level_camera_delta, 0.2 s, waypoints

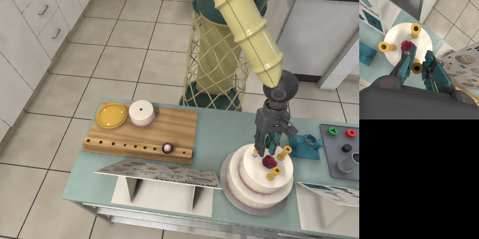R 278 684 326, 5 95 -32, -99 0 -16, 24. Camera 991, 0 84 54, 100 1 0

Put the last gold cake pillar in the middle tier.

R501534501500501500491
